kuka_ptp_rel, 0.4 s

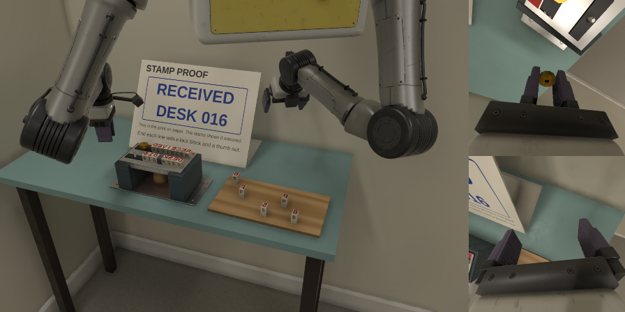R joints -34 1 -24 134 -24 -69 20, 261 -120 961, 57 0 -82, 0 -100 0, 94. L joints -20 30 4 115 30 -93 92, 286 389 899, 1 0 -100, -99 12 -1, 24. Torso joints 535. Base. Camera -754 218 1422, 84 -16 -52, -19 -98 0

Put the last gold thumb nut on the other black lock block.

L: PTP_REL {A1 -3.15, A2 -19.34, A3 6.73, A4 6.86, A5 -15.23, A6 -5.86, A7 32.04}
L: GRIP(14.0)
